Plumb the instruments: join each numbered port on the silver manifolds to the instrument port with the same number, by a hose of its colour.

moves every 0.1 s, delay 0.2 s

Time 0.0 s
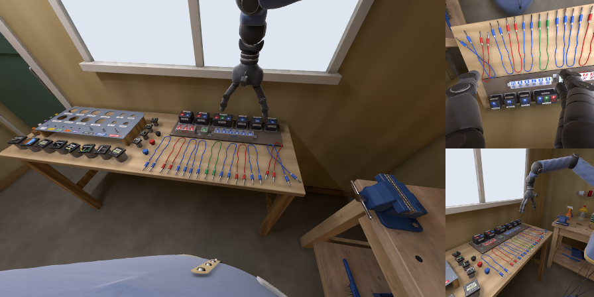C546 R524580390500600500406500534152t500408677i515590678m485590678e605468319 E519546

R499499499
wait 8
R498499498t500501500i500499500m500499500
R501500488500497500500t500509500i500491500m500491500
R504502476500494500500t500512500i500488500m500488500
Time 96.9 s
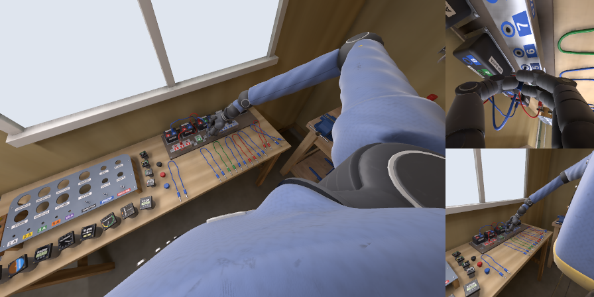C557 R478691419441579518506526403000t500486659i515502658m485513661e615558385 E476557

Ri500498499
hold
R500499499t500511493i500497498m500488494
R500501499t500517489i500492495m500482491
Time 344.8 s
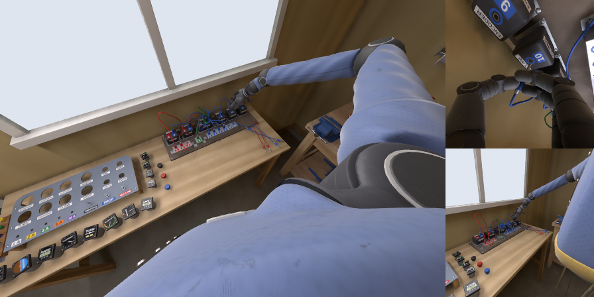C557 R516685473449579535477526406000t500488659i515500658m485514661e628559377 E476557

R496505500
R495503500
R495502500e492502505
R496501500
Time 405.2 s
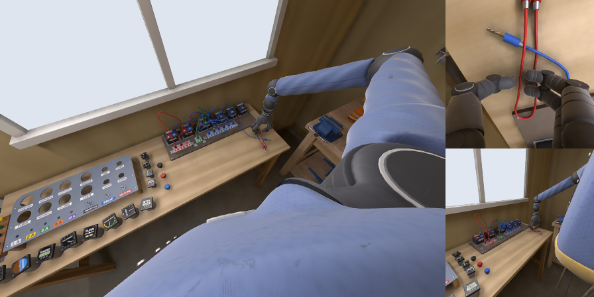C557 R572711429500600500401500486016t500480659i515519660m485519660e638562370 E476557

R500503498
R499503498
R499503499
R499503499
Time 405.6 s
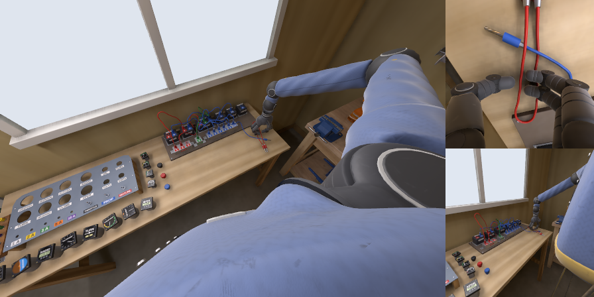C557 R572713429500600500401500486016t500480659i515519660m485519660e637563370 E476557

R500497499
hold
hold
hold
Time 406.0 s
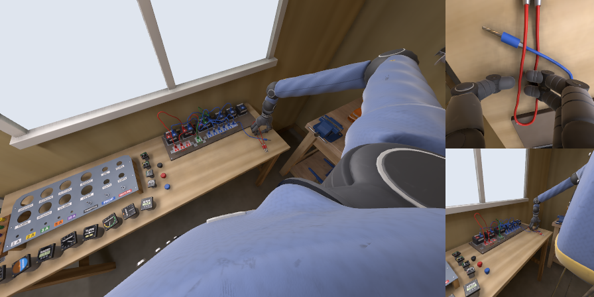C557 R572714429500600500401500486015t500480658i515518659m485519660e637564370 E476557

hold
hold
hold
R500499499
hold
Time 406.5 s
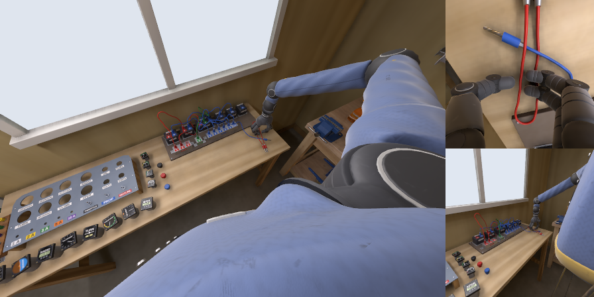C557 R572714429500600500401500486016t500480658i515518660m485519660e637563370 E476557

hold
R499499499
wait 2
R500499499t500501500i500499500m500499500
Rt500505500i500495500m500495500
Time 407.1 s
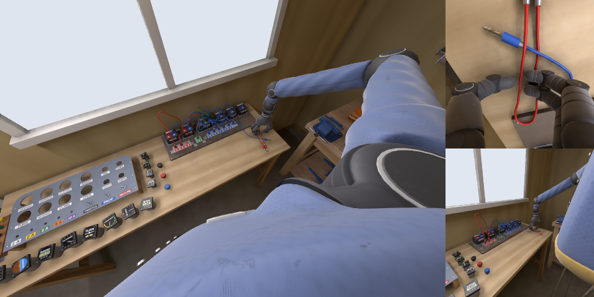C557 R572714429500600500401500486016t500480658i515518660m485519660e637564370 E476557

hold
Rt500504500i500495500m500495500
Rt500503500i500495500m500495500
Rt500503500i500495500m500495500
Rt500504500i500495500m500495500
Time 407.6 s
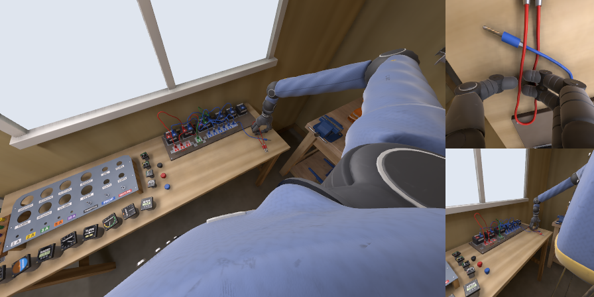C557 R572714429500600500401500486006t500485658i515514660m485513660e637564370 E476557

R500499499501499500500t500504500i500499500m500495500
Rt500505500m500494500
Rt500500499m500494499
Rt500501498i500498499m500498498
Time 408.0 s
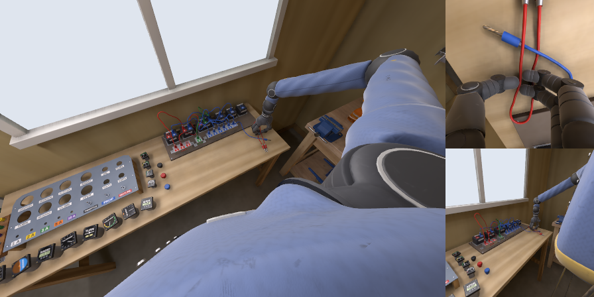C557 R572714429500600500401500485001t500488660i515513661m485510661e638564370 E476557

Rt500504497i500496498m500497497
Rt500507497i500495498m500496497
Rt500507497i500494498m500495497
Ri500495498
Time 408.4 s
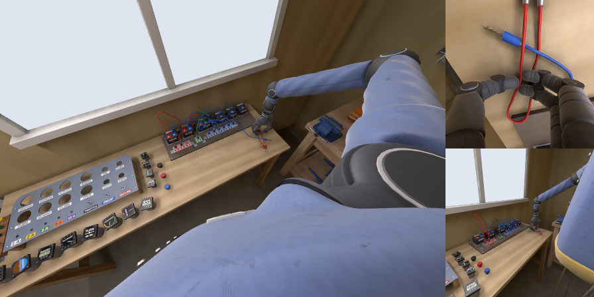C557 R572714429500600500401500485001t500488659i515513660m485509661e638563370 E476557

hold
hold
R500494498
R500487499
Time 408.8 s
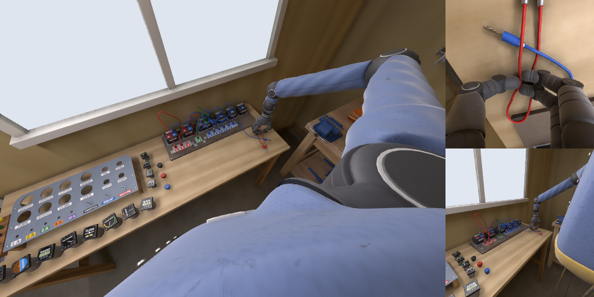C557 R572714429500600500401500485000t500489659i515512660m485509660e638563370 E476557

R502479500500498500500
R506474502500495500500
R510473504500492500500
R513476507500488500500
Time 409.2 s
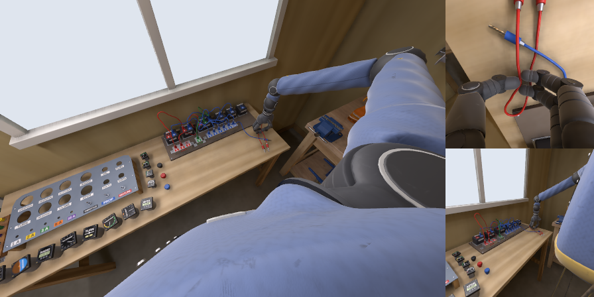C557 R573708429500600500401500483000t500489659i515511660m485509660e639562368 E476557

R517482509500484499500
R520487512500482499500
R518492509500485500500e501494500
R512495506500490500500
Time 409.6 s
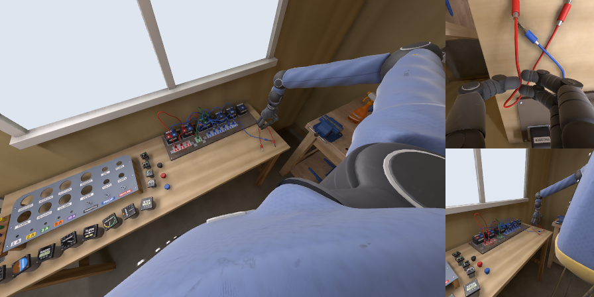C557 R579700433500600501406500465000t500489659i515511660m485509660e643557366 E476557

R505497502500495499500
R501498500500498499500
hold
hold
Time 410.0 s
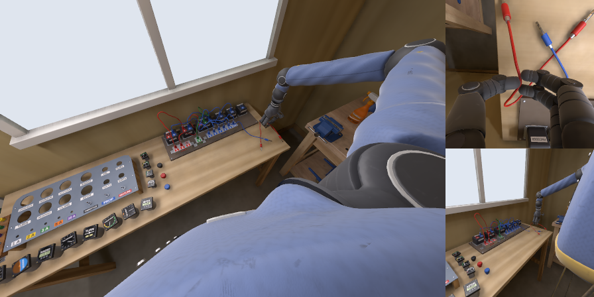C557 R583699436500600500412500453000t500489659i515511660m485509660e644555365 E476557

R497502498500505500500
R494506498500508500500
R493514498500508500500
R494520499500506500500
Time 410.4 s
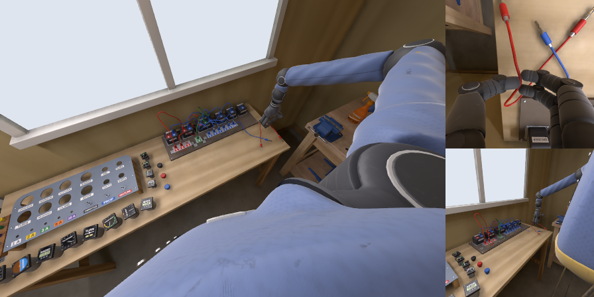C557 R583700436500600500410500456000t500489659i515511660m485509660e644556366 E476557

R496523500500504500500
R497523500
R498517499501501501500
R499511499
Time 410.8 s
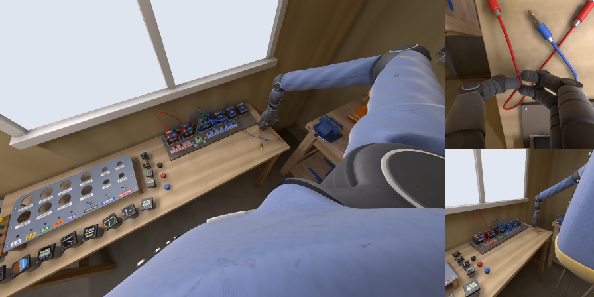C557 R581709436500600499407500463000t500489659i515511660m485509660e640560368 E476557

R500504499
hold
hold
hold
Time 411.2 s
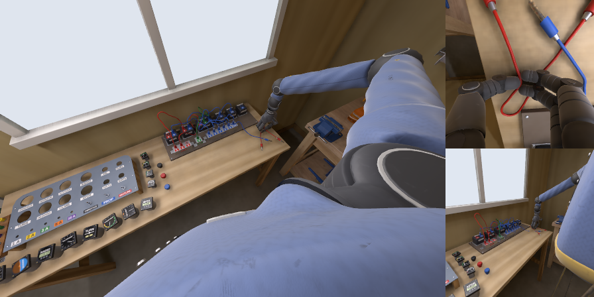C557 R581714436499600500407499464000t500489659i515511660m485508660e639563369 E476557

Rt500503498i500498499m500496498
Rt500498499i500502500m500502499
Rt500493499i500506500m500508499
Rt500491500i500507500m500510500
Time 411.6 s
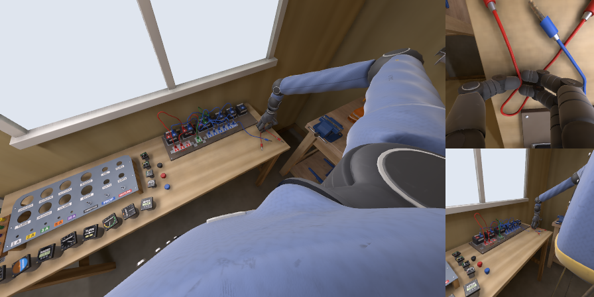C557 R581714436499600500407499464000t500489659i515511660m485509660e639563369 E476557

Rt500492501i500506501
Rt500496501
Rt500499500i500501500
hold
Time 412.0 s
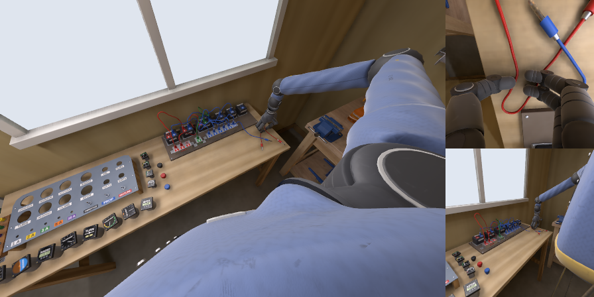C557 R581714436499600500407499464015t500480659i515518660m485518660e639563369 E476557

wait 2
R502494499
R504490500
R505484499
R505480496e505491497
R504478492500497499500
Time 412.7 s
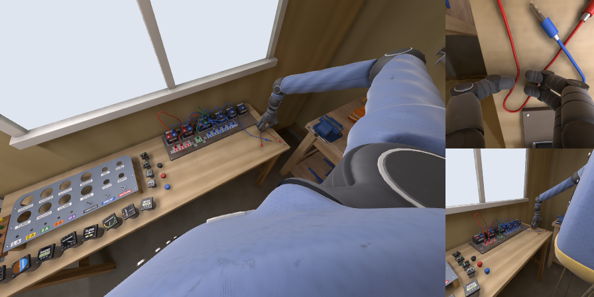C557 R582712436499600500407499464016t500480658i515518660m485519660e640562368 E476557

R502478489500494499500
R502480487500492500500
R503481487500492500500
R502486489499494500500
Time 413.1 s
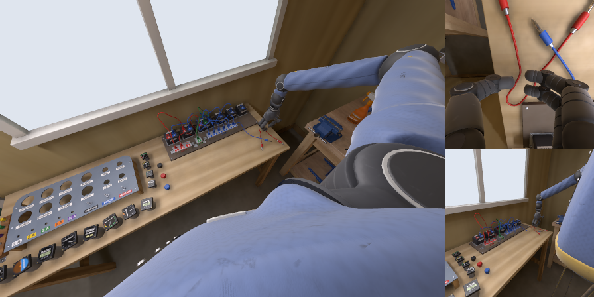C557 R583705434500600500408500460016t500480658i515518660m485519660e644558365 E476557

R501490493499496500500
R499494496
R499497497500499500500
hold
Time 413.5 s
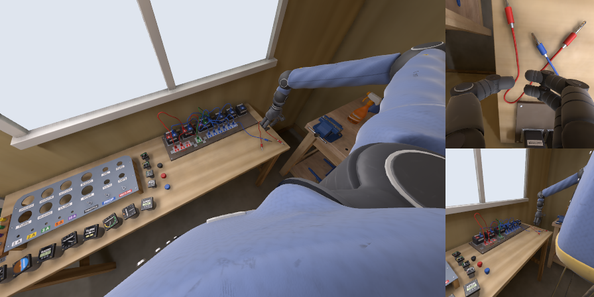C557 R584699430500600500412500452016t500480658i515518660m485519660e648556362 E476557

hold
R500493497498496500500
R499489494496492499500
R497490491494485498500
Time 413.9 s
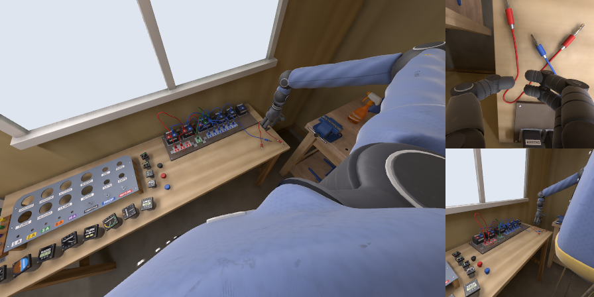C557 R584699429500600500413500451016t500480658i515518660m485519660e648556362 E476557

R497495488491478497500
R496497487490475496500e475498523
R496497486490475494500e471497525
R496497486490475493500e470497523
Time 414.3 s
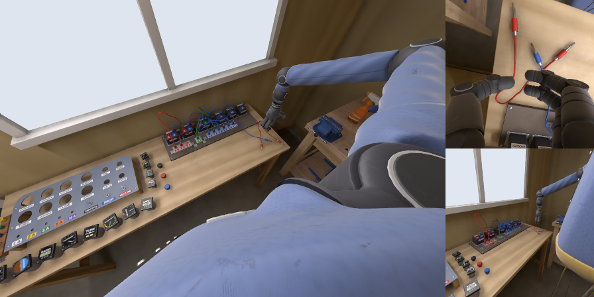C557 R584696426503600491425496434016t500480658i515518660m485519660e645555365 E476557

R496497486491475493500
R496499485491475492500
R496499485492475491500
R495498486493476490500
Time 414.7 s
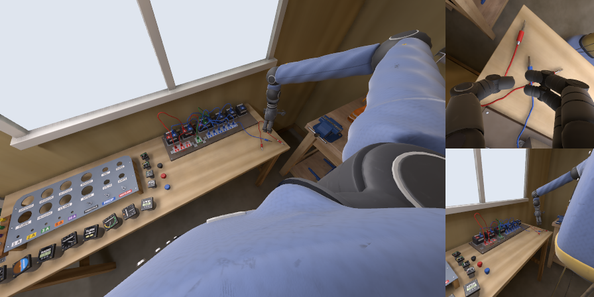C557 R583696421516597481453491412016t500480658i515518660m485519660e634553373 E476557

R495501485494476490500e466501521
R495515488496479491500e466509519
R497529490497484493500e468519516
R498531494499492496500e474519512
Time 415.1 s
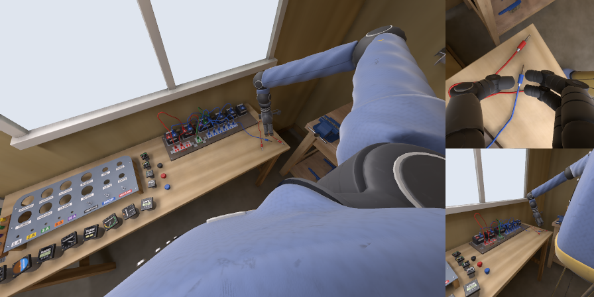C557 R582695415535592481485485402016t500480658i515518660m485519660e622552381 E476557

R499526496
R500512499
R500502498500500500500
hold
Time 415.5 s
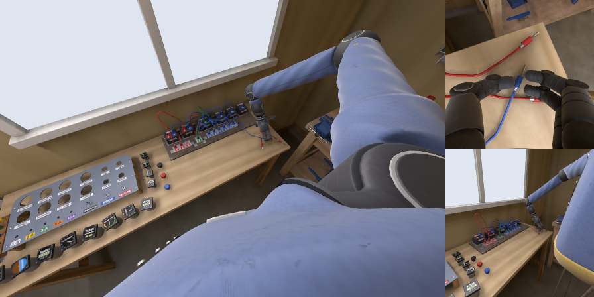C557 R582707413544588484499483401016t500480658i515518660m485519660e612558386 E476557

hold
R499499499
R499501499501499501500
R498503499501497501500
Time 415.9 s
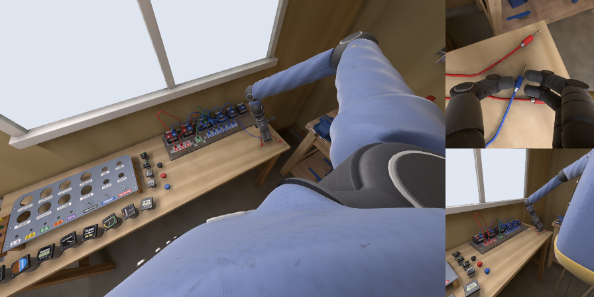C557 R582708413544588484499483402016t500480658i515518660m485519660e612558386 E476557

R499504499501497501500
R499504499
R499503499
R499503499
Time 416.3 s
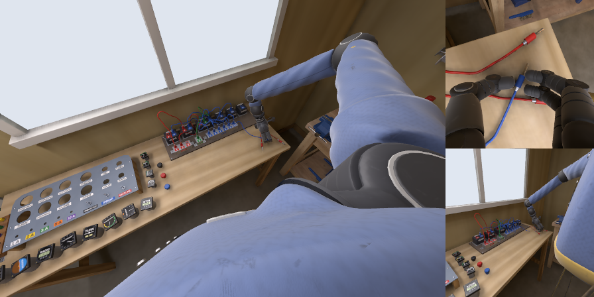C557 R581709413544589486502484401016t500480658i515518660m485519660e612559386 E476557

R499503499
R500503499
R500503499
R500503498
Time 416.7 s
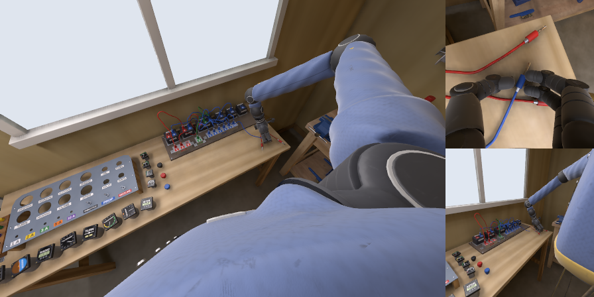C557 R581711413544589486502484401016t500480658i515518660m485519660e611560386 E476557

R500498499
R500497499i500501502
R500498499
hold
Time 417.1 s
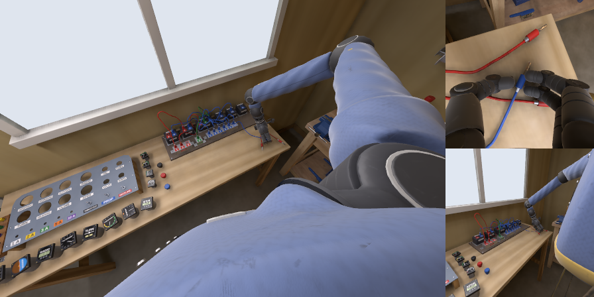C557 R581712413543589486502484401016t500480658i515518659m485518660e611561387 E476557

hold
hold
hold
hold
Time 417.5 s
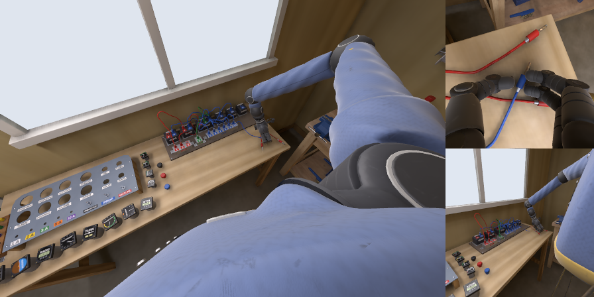C557 R581712413543589486502484401016t500480658i515519660m485519660e611560386 E476557

Rt500501500m500499500
Rt500505500m500495500
hold
Rt500504500m500495500
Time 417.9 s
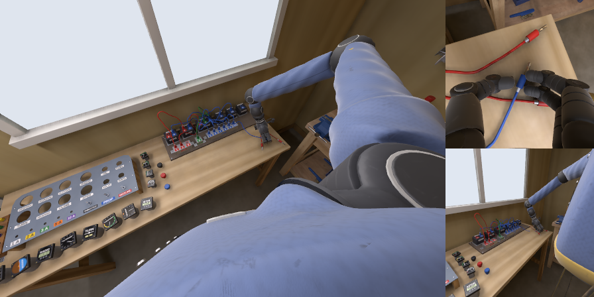C557 R581712413543589486502484401016t500480658i515519660m485518660e611560386 E476557

Rt500503500m500495500
Rt500503500i500499499m500495500
Rt500500499i500497499m500499499
R500500499t500503497i500495498m500496498
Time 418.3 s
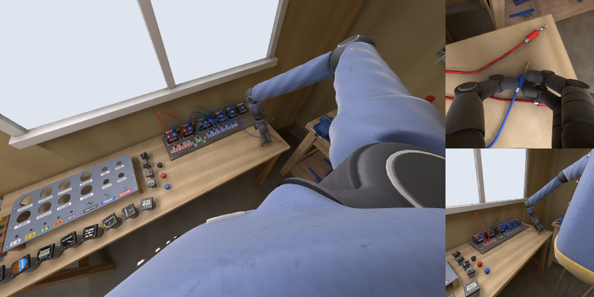C557 R581712413543589486502484401009t500485659i515519661m485514660e611560386 E476557

Rt500507495i500493497m500494496
Rt500505497i500496498m500496498
Rm500495497
Rt500506496m500493496
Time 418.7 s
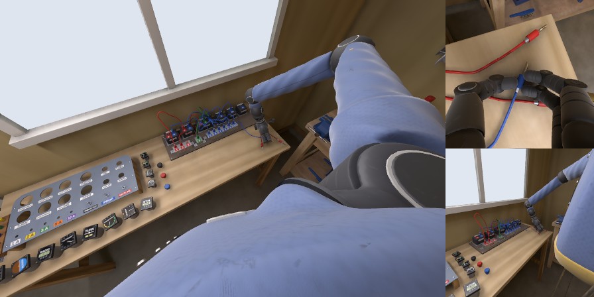C557 R581712413543589486502484401006t500485658i515515659m485513660e612561386 E476557

hold
hold
Rt500508495i500498500m500491496
R500500498t500508496
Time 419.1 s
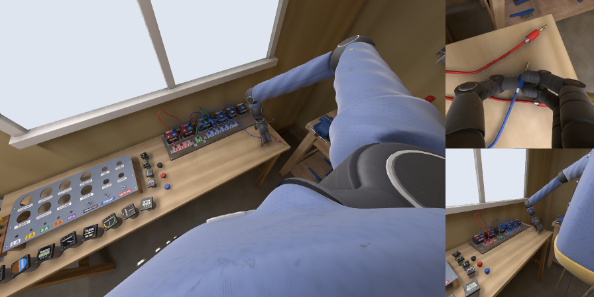C557 R581712413543589486502484401005t500486658i515513658m485514659e612561386 E476557

Ri500499501m500490496
R499499498t500507496i500501501m500492497
Rt500508495m500491496
Rm500490496
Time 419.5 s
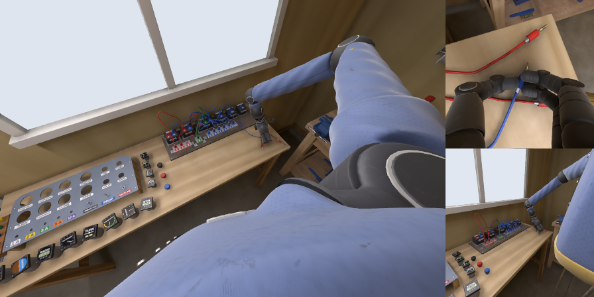C557 R581712413543589486502484401003t500486658i515511657m485514659e612561386 E476557

Ri500500501
hold
hold
R500486499501500501500
R500471500502500503500
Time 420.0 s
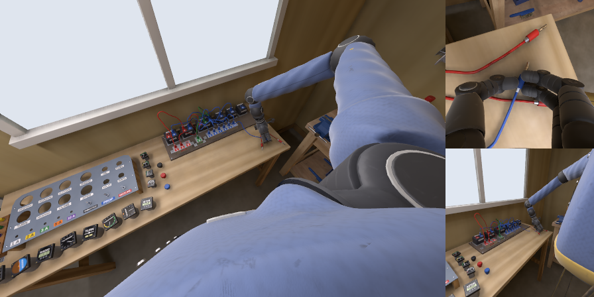C557 R581712413543589486502484401003t500486658i515511658m485514660e612561386 E476557

R498454504503501507500i500501501
R495445509504502511500t500506496i500502502
R489447521505503515500e540474477
R482454533507504518500t500507496e535480477
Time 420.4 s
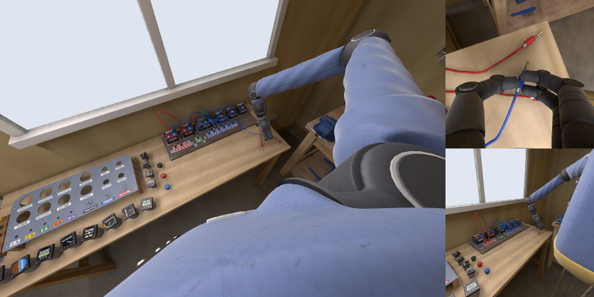C557 R581702414539592488503486401003t500486658i515511658m485514660e620554382 E476557

R477459541508504520500t500508495i500501501m500489495e530486478
R477460542508504520500t500509495m500489494
R476462543509504520500
R474466542510504520500
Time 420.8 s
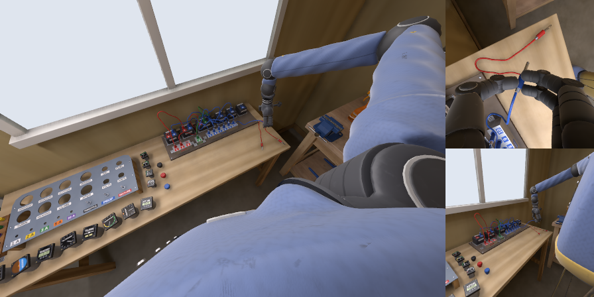C557 R573682427515599496500496400003t500487658i515511659m485514660e636545373 E476557

R470470543510504521500
R467474544510504521500
R466479546511504521500e508507494
R465486547512504520500e503510498
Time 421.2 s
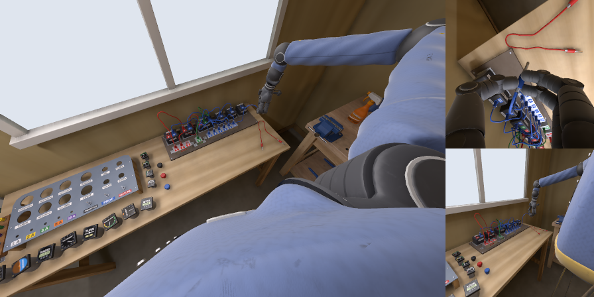C557 R562669445487599509493508401003t500487659i515511659m485514661e644544366 E476557

R467499548512504520500e498517502
R470513548512504519500e493524505
R476530543510504515500e484527513
R480540535507503511500
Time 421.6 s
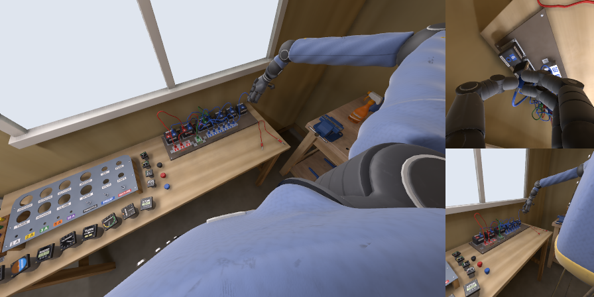C557 R547663466461589524484519403003t500487659i515511659m485514661e645547365 E476557

R486538522
R492527512
R496513503502500501500
R499504499t500507495i500503503
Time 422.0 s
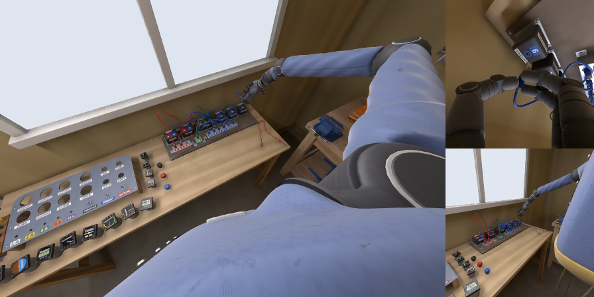C557 R538677481449580533478524406003t500487659i515511659m485514661e637557371 E476557

Rt500506495i500504503m500490494
hold
hold
hold
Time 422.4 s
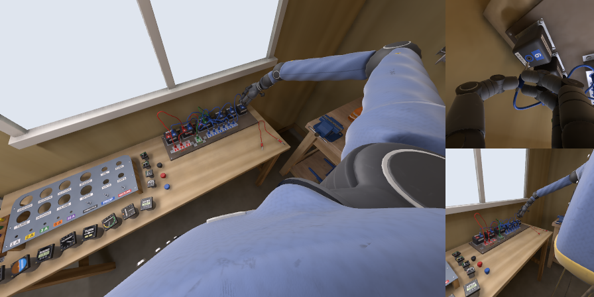C557 R538681483449579534477526406003t500487659i515512659m485514661e635559372 E476557

hold
R499498499
hold
hold
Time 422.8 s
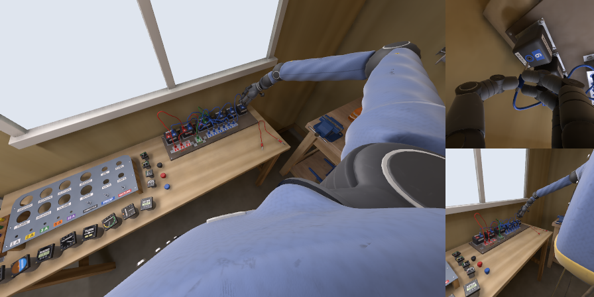C557 R537681483449579534477526406004t500486658i515513660m485514660e635559372 E476557

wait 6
R500497498
hold
hold
hold
R499506499
R498512499
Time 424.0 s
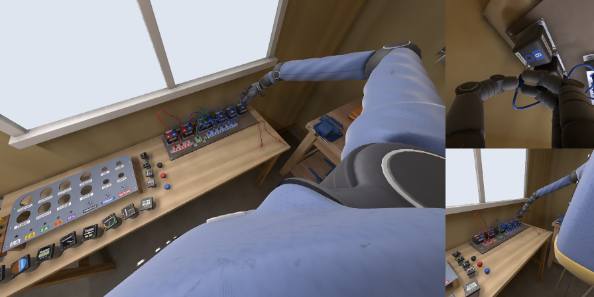C557 R538681483449579534477526406004t500486658i515513660m485514660e635559372 E476557

R496512499
R495506499
R495502500
R497500500
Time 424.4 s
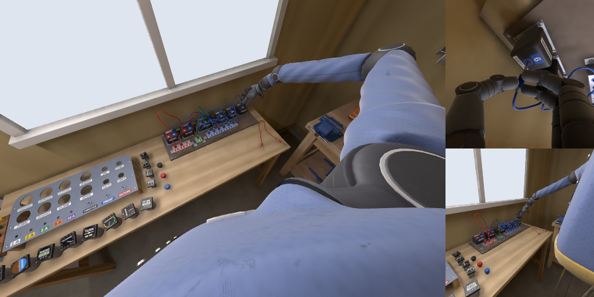C557 R537685483449579534477526406004t500486658i515513660m485514660e634561373 E476557

R498499499
hold
R499500498
R500500498
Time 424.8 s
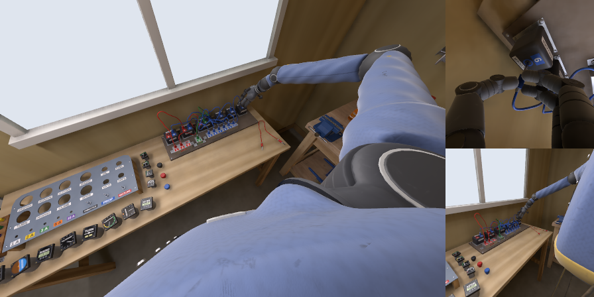C557 R536686484449579534477526406004t500486658i515512659m485513660e633562373 E476557

R502499498i500502502m500489493
R504497497
R505497496
R506497496m500490494
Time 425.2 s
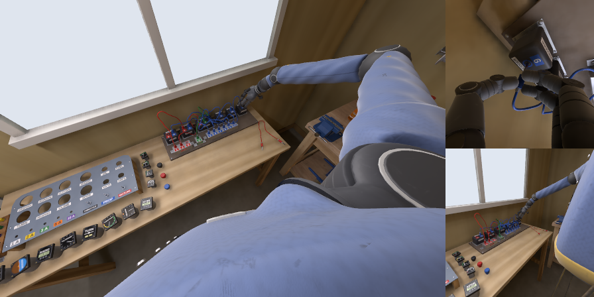C557 R536686483449579534477526406004t500486658i515512659m485513660e633562373 E476557

R506498496t500506496i500498498m500491495
R505499496t500504498m500494497
R504500497i500499498
R503500498m500493497
